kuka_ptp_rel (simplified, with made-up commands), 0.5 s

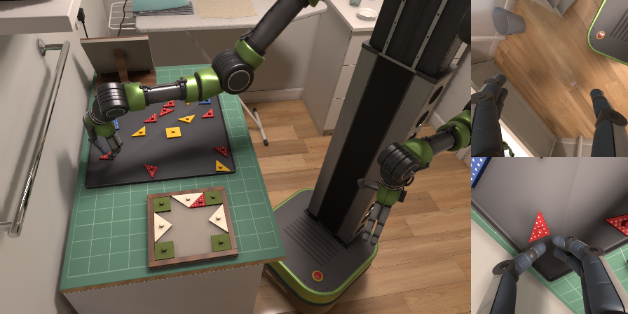R joints 17 34 60 -28 -65 -132, 678 -456 53, 0 1 -100, -50 87 1, 10, tips 0 -14 146, 12 13 147, -12 13 147. L joints -10 -43 135 0 -109 28, 213 239 21, 37 24 -90, -89 -20 -41, 126, tips 0 75 145, 12 -74 147, -12 -74 147. Torso joints 658. Base. Camera 895 369 870, -47 -50 -73, -76 64 5

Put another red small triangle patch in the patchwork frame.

R: PTP_REL {A1 0.67, A2 0.94, A3 -2.32, A4 -0.58, A5 0.78, A6 0.70}
R: GRIP(10.4)
L: PTP_REL {A1 -0.05, A2 0.01, A3 0.00, A4 0.01, A5 -0.01, A6 0.06}
